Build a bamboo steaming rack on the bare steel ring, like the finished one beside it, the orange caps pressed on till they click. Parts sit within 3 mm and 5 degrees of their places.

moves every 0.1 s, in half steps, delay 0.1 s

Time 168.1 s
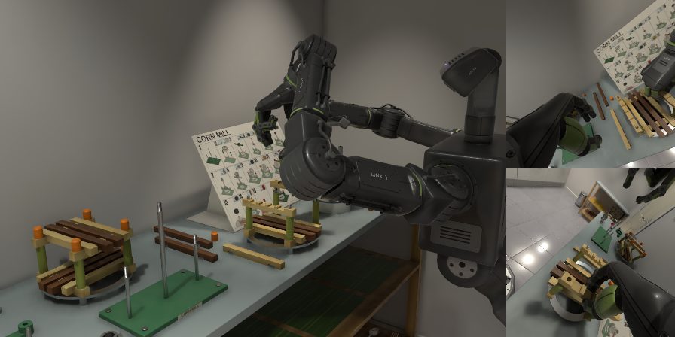C515 R535598578498600502441500419014t515533624i524562625m507561626r490543556l478542551e611567637 L518557532500600500584500446032t515477625i524429625m506429625r490460566l478461559e529555459

hold
hold
R504508501
R504518499
R504520501
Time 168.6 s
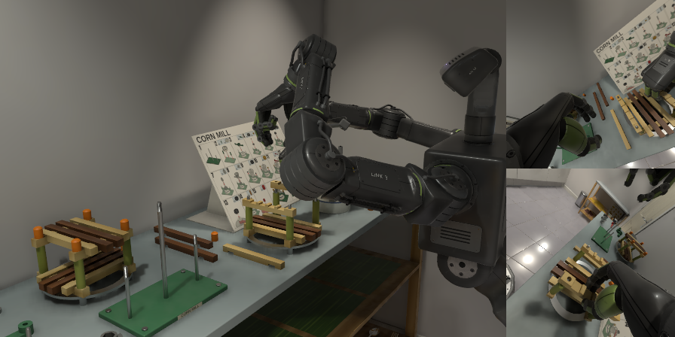C515 R535600578498600502441500419014t515533624i524562625m507562626r490543556l478542551e611568637 L518557532500600500584500446032t515477625i524429625m506429625r490460566l478461559e529555459

R502514502
R502508502t502509498i499495499m499494498
hold
hold
hold
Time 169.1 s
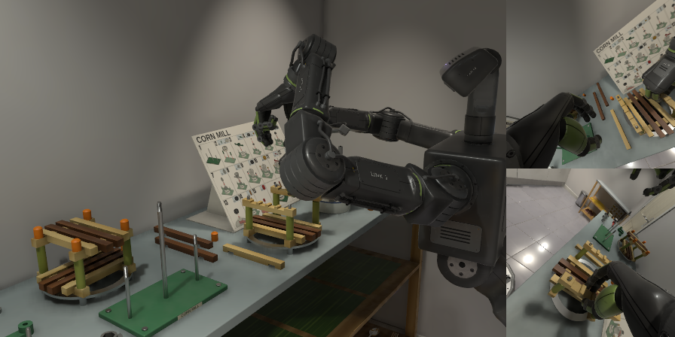C515 R535603578498600502441500419014t515533625i523562625m506562626r490543556l478542551e611570637 L518557532500600500584500446032t515477625i524429625m506429625r490460566l478461559e529555459

Rt501507498i500496499m500495498 L498518502500512500500
R502500500t500502499i500499499m500498499 L493542505500526500500
R502500500t500499500i500501500m500501500 L483564508500542500500
Rt500497500i500503500m500503500 L477578511500556500500
R504492501t500495500i500505500m500505500 L473582512502566500500
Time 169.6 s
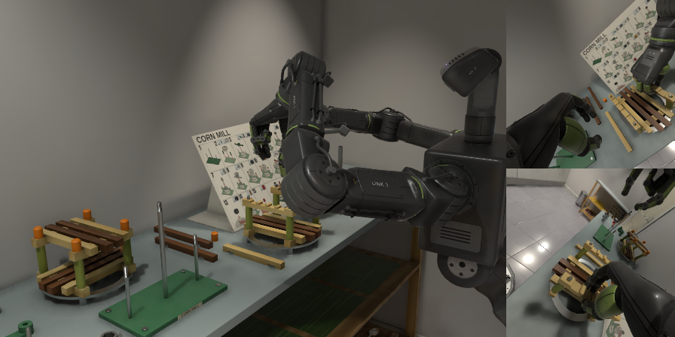C515 R535603578498600502441500419017t515532625i524563625m506563626r490543556l478542551e611570637 L515568533500600499570499428032t515477625i524429625m506429625r490460566l478461559e529561455

R504482501t500490500i500509500m500508500r500500503l501498502e497484496 L473580512502572500500
R504462501500504500500t500493499i500505500r500499504l500499503e501472496 L477576511502572500500
R509442507500512500500m500503499r500498507l500499504e508464499 L479576511500572500500
R525426521500524500500t500499500l500499503e530454512 L483576508500572500500
R546418540500534500500r500501503l501497504e552446525 L485576508502574502500
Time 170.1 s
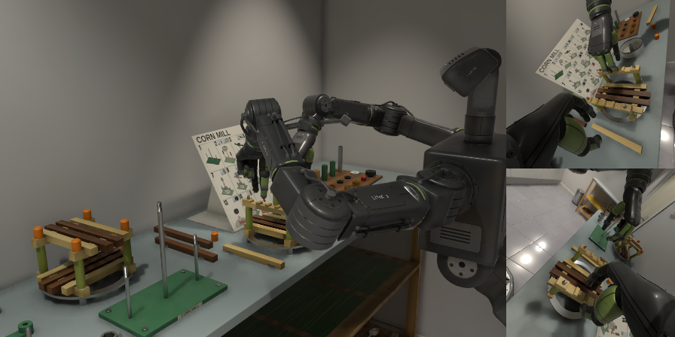C515 R536594580498600502436500423032t515523624i524570625m506571625r490541562l478541554e612565637 L508590536501600499511499401032t515477625i524429625m506429625r490460566l478461559e530573449

R566424558498544500500r500500502l501498503e576450538 L489580508502574502500
R580434570498552500500r500500502l501500504e597454543 L493584507500572502500
R587446579498558498500r500499502l500500502e606460540 L495582505500564500500
R592454582500562498500l500500501e609466532 L496576503500554500500
R592460582500564498500e610472523 L496560501500540502500
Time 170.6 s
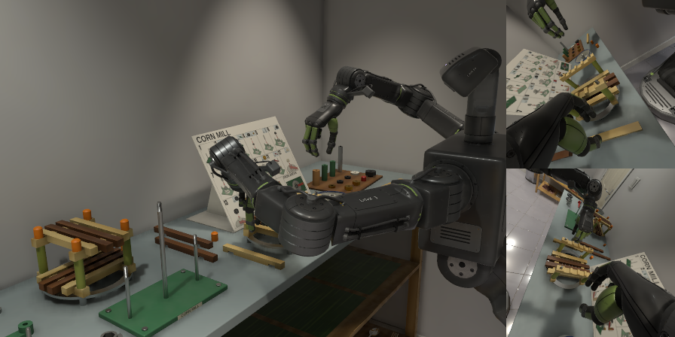C515 R555577597499600501409500459033t515523625i524570625m506570625r490541565l479539559e635553647 L505612538501600500451500413032t515477625i524429625m506429625r490460566l478461559e526579455

R594464582500566498500 L498542500500526502500
R594466582498568498500 L500520500500512500500
R594468584500568500500
R594470584500566498500
R594470584500562498500e582500495
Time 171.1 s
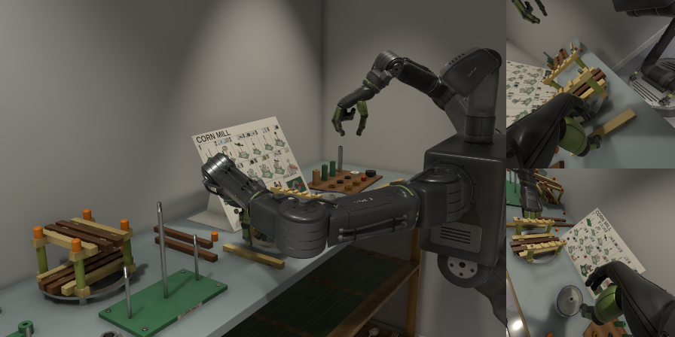C515 R579568619499600501402499520033t515523625i524570625m506570625r490541566l479539559e663549651 L504620538501600500437500422032t515477625i524429625m506429625r490460566l478461559e524582459

R592468584500558498500e576504494
R590466581500552498500e566508493
R578468570500544498500
R565470560500534498500
R546476544502522498500
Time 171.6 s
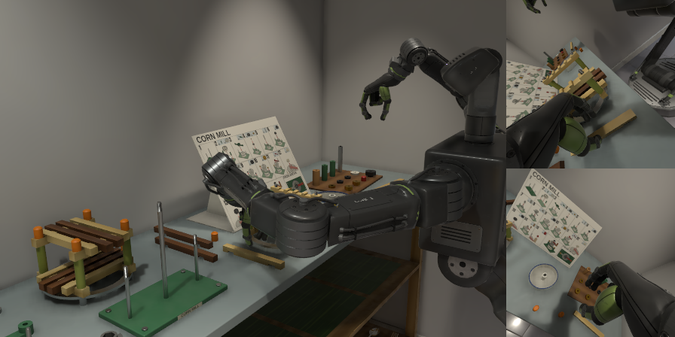C515 R602560640499600499422500563033t515523625i524570625m506570625r490541566l479539559e682551650 L504619538500600500437500422032t515477625i524429625m506429625r490460566l478461559e524582459

R532482528502512498500
R516490512
hold
R500498500
hold
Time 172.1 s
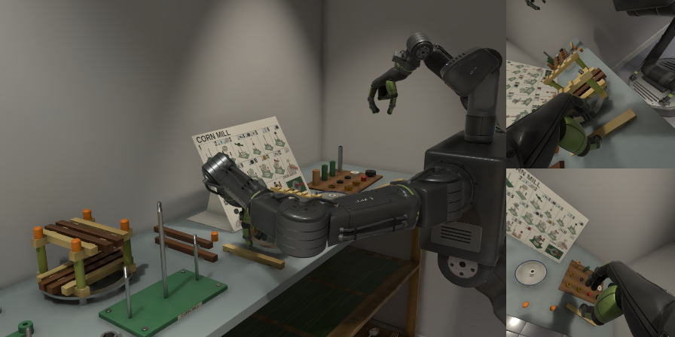C515 R608557645500600500427500569033t515523625i524570625m506570625r490541566l479539559e686552649 L504619538500600500437500422032t515477625i524429625m506429625r490460566l478461559e524582459

hold
hold
hold
L502498500
R500498498 L502498502
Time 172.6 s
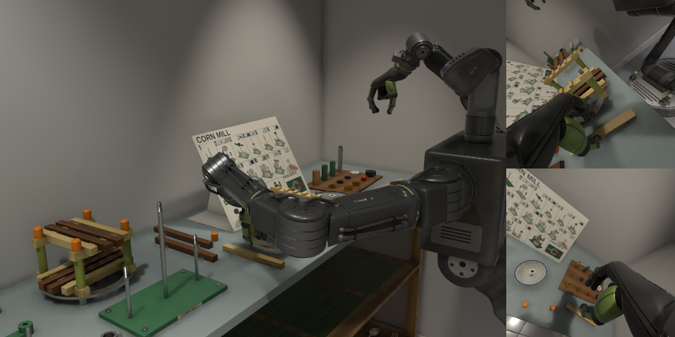C515 R608557645500600500427500569033t515523625i524570625m506570625r490541566l479539559e686552649 L504619538500600500437500422032t515477625i524429625m506429625r490460566l478461559e524582459

hold
hold
hold
L502516498t500494500i500505500m500505500
L501536494500500502500
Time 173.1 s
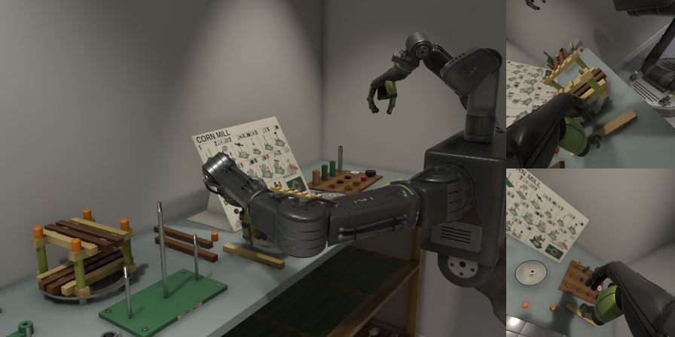C515 R607557645500600500427500569033t515523625i524570625m506570625r490541566l479539559e686552649 L504620538500600500437500422032t515477625i524430625m506430625r490460566l478461559e524582459

L499546494i500505500m500505500
L500542498t500495500i500505500m500505500
L502526500t500496500i500505500m500505500
R502500500 L502510500t500496500i500505500m500505500
Lt500500499i500505500m500505500
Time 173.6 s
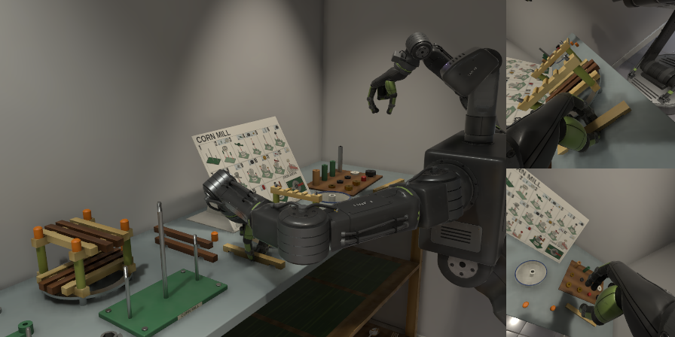C515 R607557645500600500427500569033t515523625i524570625m506570625r490541566l479539559e686552649 L504630537500600500437500422016t515469625i524438625m506438625r490460566l478461559e525585458

Lt500496499i500501500m500501500
Lt501491498i499502499m500502499r500500498l501499499
Lt501487497i499502499m500502498r500500497l501499497
Li499504498m500504498
Li499506498m500506498r500500497l501500498
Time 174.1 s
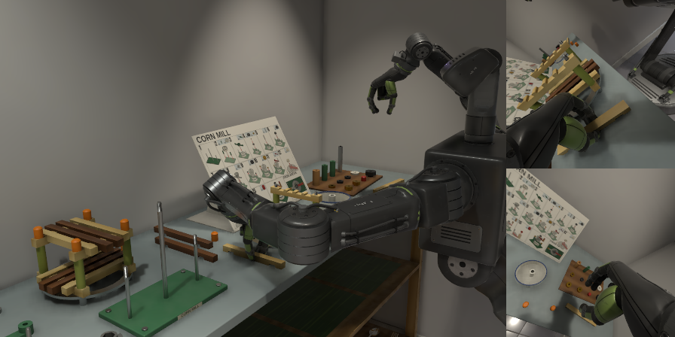C515 R607558645500600500427500569033t515523625i524570625m506570625r490541566l479539559e686552649 L504630537500600500437500422014t515467624i524438626m506438625r490460564l479460557e525585458

L502494500r500500497l500500498
L502478500l500500498e498484500
L502456500r500500497l500500498e498480502
L502424500498494502500
L502396502496484503500r500499497l500499498
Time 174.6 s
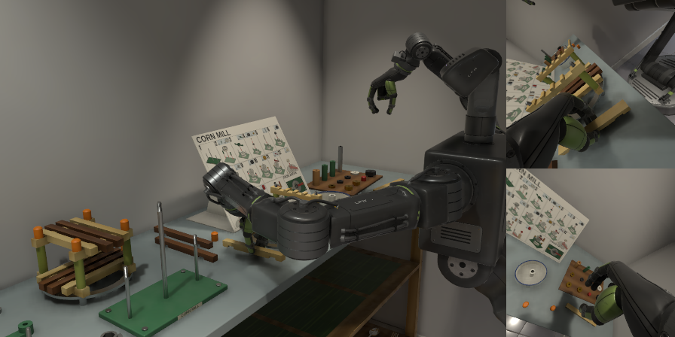C515 R607557645500600500427500569033t515523625i524570625m506570625r490541566l479539559e686552649 L504623537500600500438500422014t515468624i523439625m507439626r490460560l479460554e525583458

L507380507491462505500
L514376514487442506500
L523384521485432506500r500499499l500499498e499448510
L530398528482430504500
L537412537482428502500
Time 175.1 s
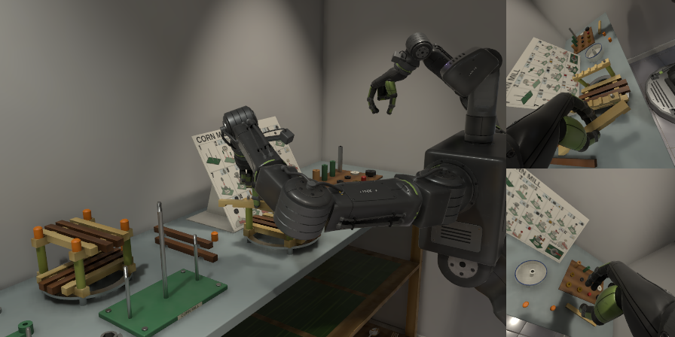C515 R607558645500600500427500569033t515523625i524570625m506570625r490541566l479539559e686552649 L508593540497599489478488403014t515468624i523439625m507439626r490459557l478459552e525573459

L545428546482428500500r499499499
L554446555482428498500
L563466562483428496500
L567498566485430494500e498450573
L565530562487432492500e499462571
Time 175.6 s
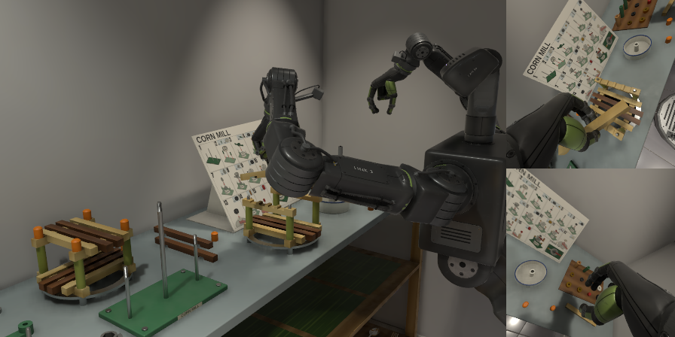C515 R607558645500600500427500569033t515523625i524570625m506570625r490541566l479539559e686552649 L522579554511596475540472413014t515468624i523439625m507439626r490458556l478458551e522558474

L551556548489438491500
L535570534491448491500
L518564516495464493500
L507544505497480496500
L502522500
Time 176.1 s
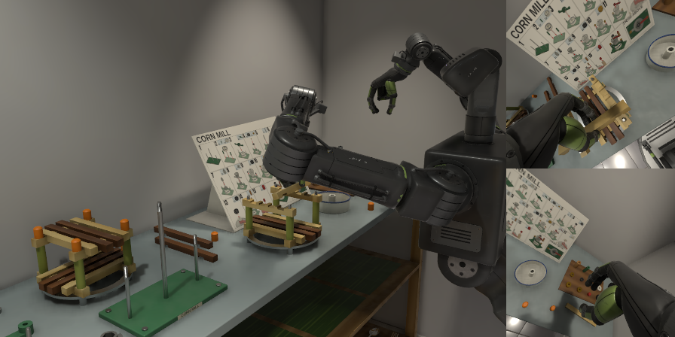C515 R607558645500600500427500569033t515523625i524570625m506570625r490541566l479539559e686552649 L533594564529592475571461442014t515468624i523439625m507439626r490458556l478458551e521555487

L502506498502498500500
hold
hold
hold
hold
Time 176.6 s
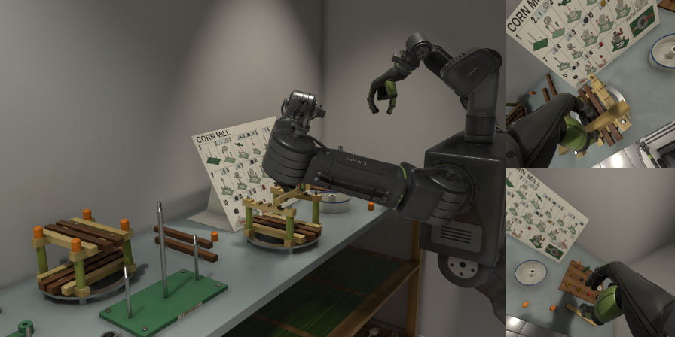C515 R607558645500600500427500569033t515523625i524570625m506570625r490541566l479539559e686552649 L533596564530592476572461443014t515468624i523439625m507439626r490458556l478458551e521556487

L502506500496500501500
L502516500494502503500
L502518500
L501514496
L499510494
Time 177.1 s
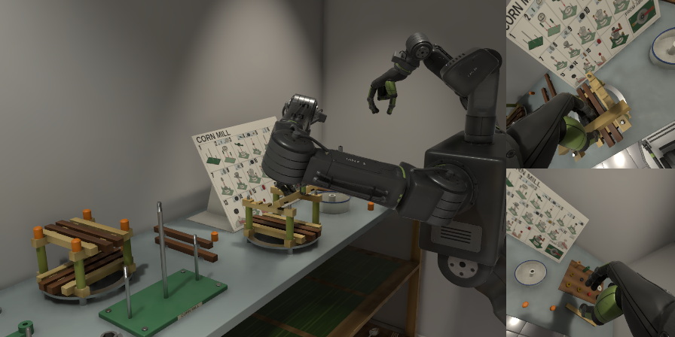C515 R607558645500600500427500569033t515523625i524570625m506570625r490541566l479539559e686552649 L533599564529592474572461443014t515468624i523439625m507439626r490458556l478458551e521557489

L497508494
L500504498
L502502502i500505499m499506497r500499499
hold
L500500498
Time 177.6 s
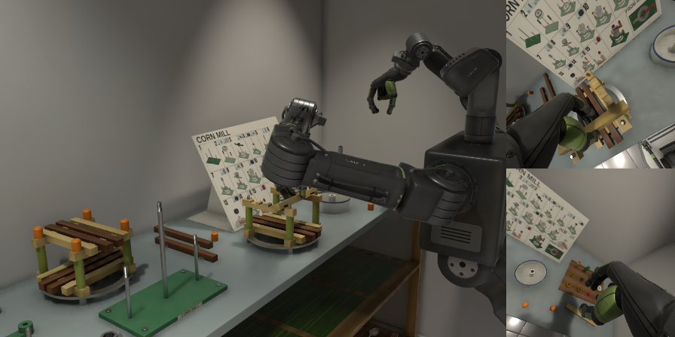C515 R607558645500600500427500569033t515523625i524570625m506570625r490541566l479539559e686552649 L533601564529592474572461443014t515468624i524439626m506439625r490457556l478458551e520558488

L499500496
hold
hold
hold
hold
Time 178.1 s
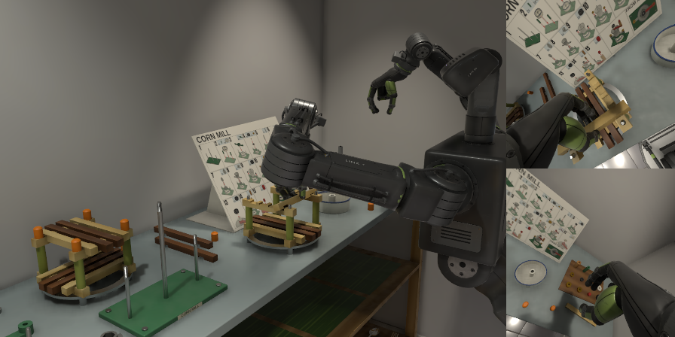C515 R607558645500600500427500569033t515523625i524570625m506570625r490541566l479539559e686552649 L533601564529592474572461443013t515468624i524439626m506439625r490457556l478458551e520558488

L500498498502498500500t500495499i499502499m500503499
L498500498504498497500t501500500i500501500m500501500
Lt500502500i500498500m500498500
Lt500504500i500496500m500496500
Lt500506500i500492500m500492500r500501502l500501501
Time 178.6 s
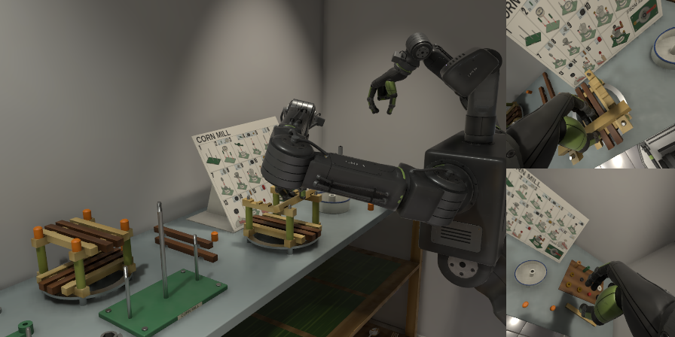C515 R607558645500600500427500569033t515523625i524570625m506570625r490541566l479539559e686552649 L532601564530592475572461443017t516470625i524438626m506438625r490457556l478458551e520559487

L502494500i500494500m500494500r500503503l501502505
L500484500t500503500i500497500m500497500r500502506l500501504
L496472501r500501504l501502504
L496464503l501501504e507478505
L496464503r500500502l501501504
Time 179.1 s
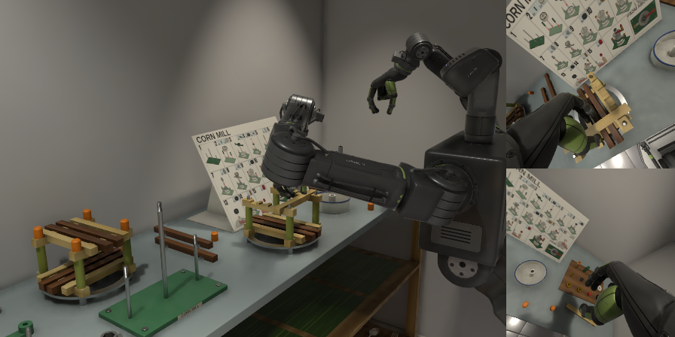C515 R607558645500600500427500569033t515523625i524570625m506570625r490541566l479539559e686552649 L532598564530592475572461443029t515475625i524431626m506432625r490460561l478461556e520558488

L500476500r500500502l500499503
Lt500499500r500500502l500500502
Lr500500502
Lr500500502
Lr500500502
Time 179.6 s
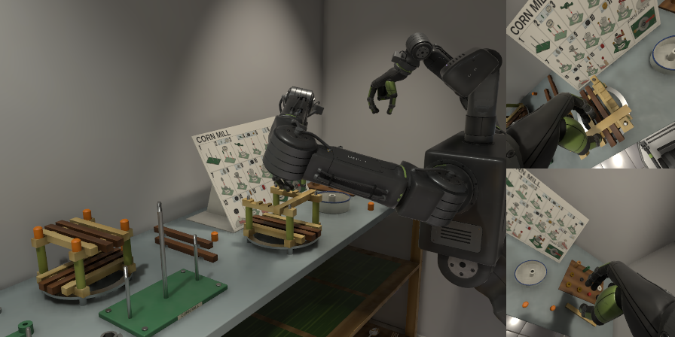C515 R607558645500600500427500569033t515523625i524570625m506570625r490541566l479539559e686552649 L532594565530592475572461443028t516475625i524431626m506432625r490460564l478461560e521555489

hold
L497498496t499502500i500498500m500498500
L485488494500494502500
L467478492503484504500
L438478486505472507500
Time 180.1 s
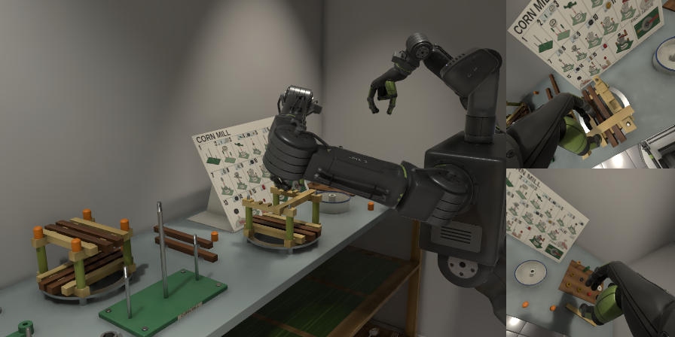C515 R607558645500600500427500569033t515523625i524570625m506570625r490541566l479539559e686552649 L529592565530592476574462445031t515476625i524430626m506430625r490460566l479461560e521555488

L412484480505460509500
L396492476506448511500
L388500475506440515500
L392510476504436518500e500500498
L398516477500436518500e499498508
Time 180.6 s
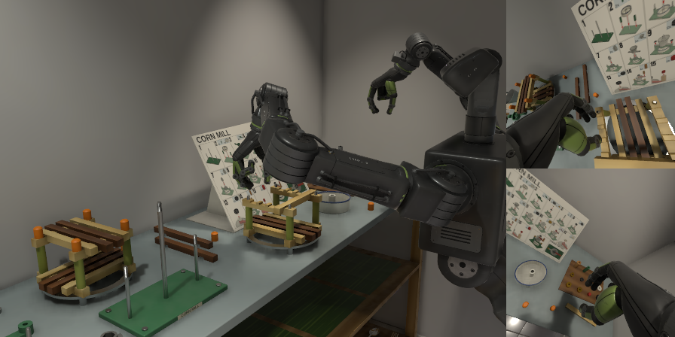C515 R607558645500600500427500569033t515523625i524570625m506570625r490541566l479539559e686552649 L504590560527596494594472482032t515476625i524429626m506430625r490460566l479461560e522555484

L403520481498436518500e497502523
L405526481498436518500e496506531
L407536482496436519500e495510541
L409544482494436519500
L411558484492438517500
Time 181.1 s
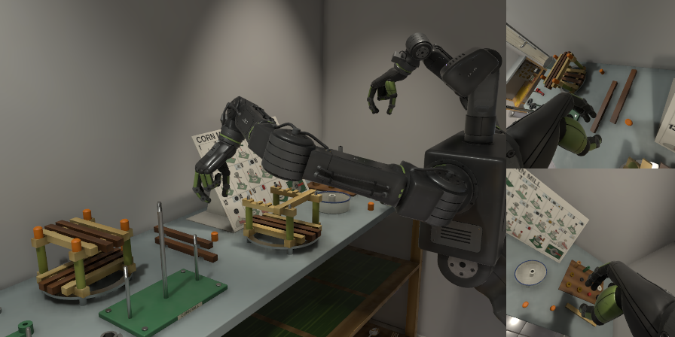C515 R607558645500600500427500569033t515523625i524570625m506570625r490541566l479539559e686552649 L477598556513599505591487539032t515476625i524429626m506430625r490460566l479461560e521556490

L418568487492440515500
L436570490491450511500
L457566494493462509500
L473552496495476507500
L485536496497486505500
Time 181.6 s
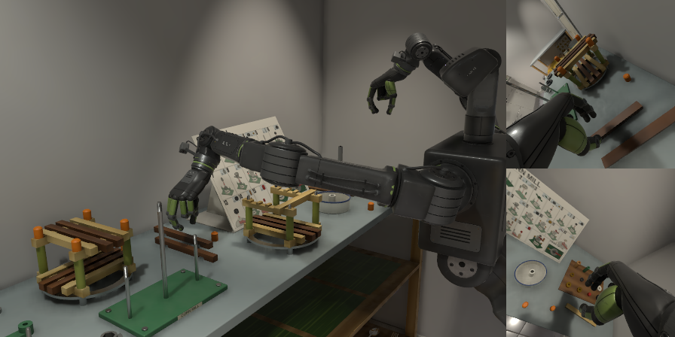C515 R607558645500600500427500569033t515523625i524570625m506570625r490541566l479539559e686552649 L459616553502600501565498576032t515476625i524429626m506430625r490460566l479461560e520566508

L495516497
L500504500500498502500
hold
hold
L502500498
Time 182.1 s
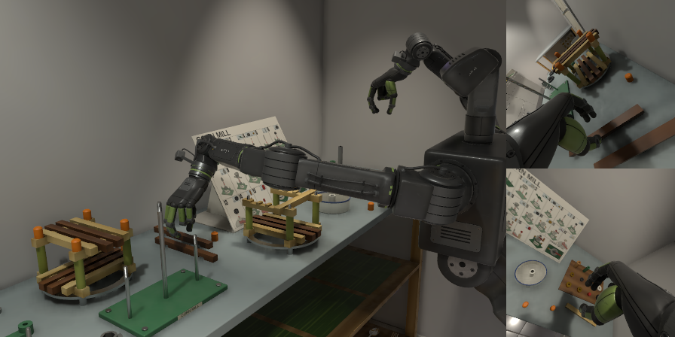C515 R607558645500600500427500569033t515523625i524570625m506570625r490541566l479539559e686552649 L457619553500600500562500579032t515476625i524429626m506430625r490460566l479461560e520569512

hold
L502498498
hold
L500500500t500493500i500506500m500505500
L498516502
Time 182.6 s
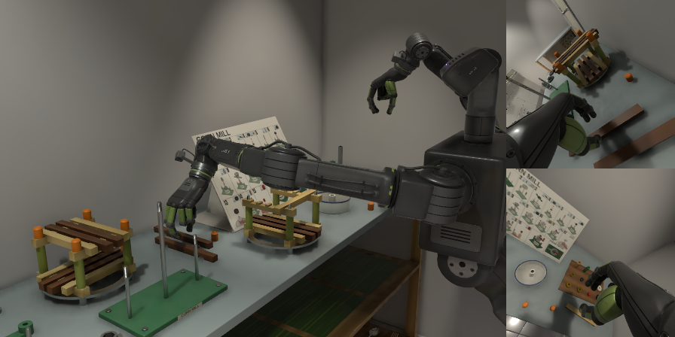C515 R607558645500600500427500569033t515523625i524570625m506570625r490541566l479539559e686552649 L457619553500600500562500579031t515476625i524430626m506430625r490460566l479461560e520569512

L497536506t500493500i500506500m500505500
L497546505t500494500i500506500m500505500e502518514
L498542500500498500500t500495500i500506500m500505500
L502526500t500494500i500506500m500505500
L502510500t500499500i499502500
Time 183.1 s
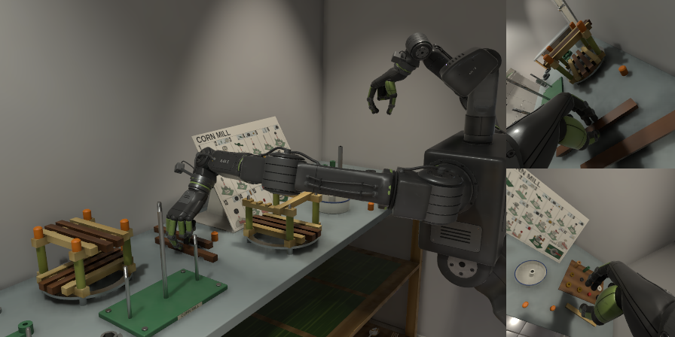C515 R607558645500600500427500569033t515523625i524570625m506570625r490541566l479539559e686552649 L457629554500600500561500579015t515468625i524438626m506438626r490460566l479461560e521573515

Lt501493498i499504499m500502499
Lt501488496i498506498m500504498r500500497l501499498
Lt502486495i499507497m500505497
L502500498t502487496r500500497l501500497
Lt502488496r500500497l501500497
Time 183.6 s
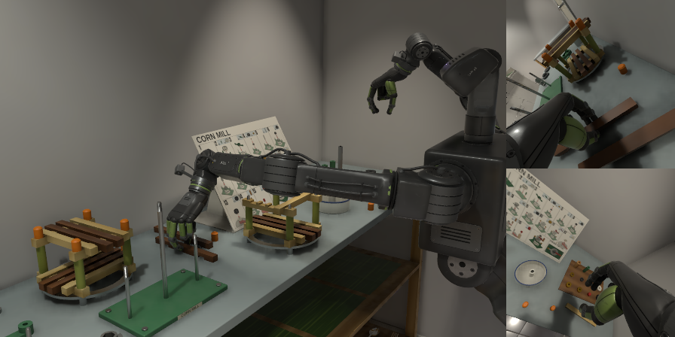C515 R607558645500600500427500569033t515523625i524570625m506570625r490541566l479539559e686552649 L457630554500600500561500579013t515467625i524439626m506438625r490460563l479460558e521574515

hold
L499496496r500500497l500500498
L500478498r500500497l500500498
L500454498502502500500
L504420499502506500500r500499497l500499498
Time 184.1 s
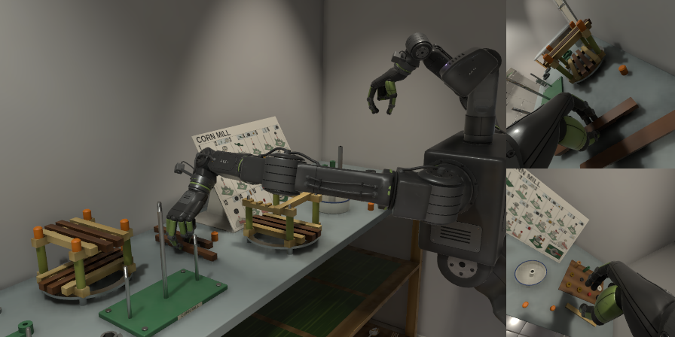C515 R607558645500600500427500569033t515523625i524570625m506570625r490541566l479539559e686552649 L457627554500600500561500579013t515467625i524439626m506438625r490460559l479461554e521573515

L512396498502516498500
L537386505507536493500
L564392510511554488500r500499499l500499499e499436417
L587412514510566485500e503448415
L599436519508570483500e504468427
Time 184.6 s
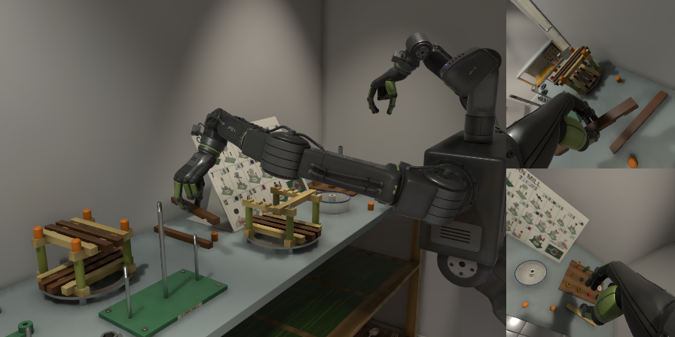C515 R607558645500600500427500569033t515523625i524570625m506570625r490541566l479539559e686552649 L466601556506600505582492556013t515467625i524439626m506438625r490459557l478459552e520560503

L604458522506572481500r499499499l500499499e504484439
L606470524505574479500e502494453
L608478524503572479500e502496467
R502498498 L610484525499572480500e502498482
L617492529497572478500e500502498
